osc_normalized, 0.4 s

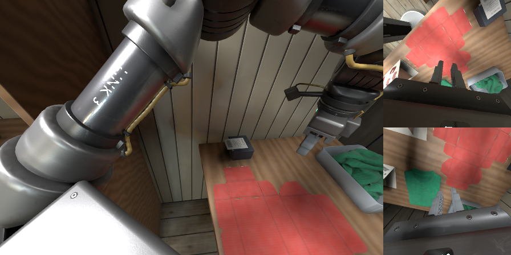R 419 -373 406, 0 0 -100, 42 91 0, 20. L 480 -92 386, 0 0 -100, 97 -26 0, 20. Base. Head 30 42. Camera 123 41 671, 65 37 -66, 50 -87 0

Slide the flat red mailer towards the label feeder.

[-0.003, 0.000, 0.002, 0.000, 0.000, 0.000, 0.63, 0.000, 0.000, 0.000, 0.000, 0.000, 0.000, 0.64, -0.004, 0.000, -0.340, 0.000, 0.000]
